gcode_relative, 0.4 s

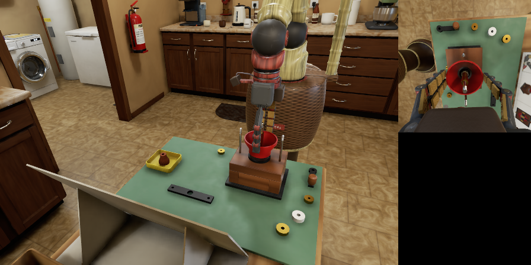R 628 -10 1000, 0 0 -100, 100 -5 0, 96. Camera 1267 78 1399, -79 -35 -51, -38 93 -5

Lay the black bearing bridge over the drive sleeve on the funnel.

G91 G1 X0.4 Y-0.4 Z0.2 A0.0 B0.0 C0.0 S107.2
